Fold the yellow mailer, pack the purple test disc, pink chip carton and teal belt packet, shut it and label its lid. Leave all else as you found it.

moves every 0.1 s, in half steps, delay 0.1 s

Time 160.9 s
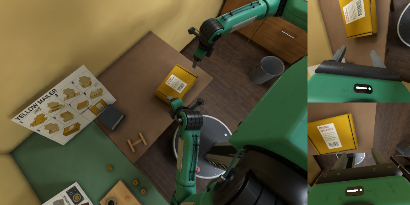C572 R549676362500600500561500579080e634625400 L511681302474582551538557427080e520673188

done
